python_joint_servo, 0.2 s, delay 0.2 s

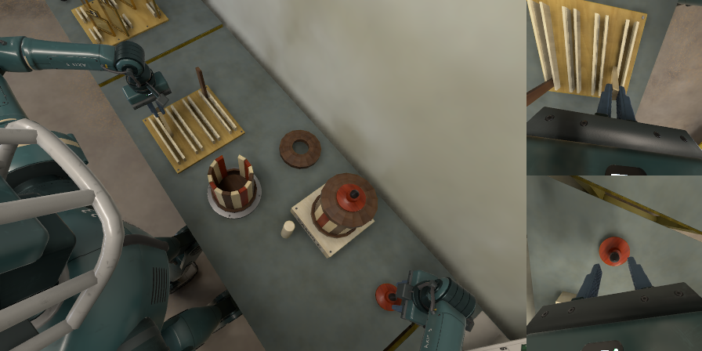R joints 95 46 -124 65 -72 65 -109, 548 -392 74, 0 0 -100, -84 -54 0, 47. L joints 65 96 -77 124 -94 79 -66, 308 418 136, 0 0 -100, -100 7 0, 10. Torso joints 340. Base. Camera 256 -169 871, 24 30 -93, 81 -58 2
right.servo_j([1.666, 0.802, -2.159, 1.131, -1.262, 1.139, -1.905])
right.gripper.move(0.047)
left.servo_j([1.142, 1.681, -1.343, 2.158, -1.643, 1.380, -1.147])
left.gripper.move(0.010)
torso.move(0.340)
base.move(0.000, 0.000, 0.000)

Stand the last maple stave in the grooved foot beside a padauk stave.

left.servo_j([1.152, 1.686, -1.324, 2.165, -1.628, 1.404, -1.148])
left.gripper.move(0.000)
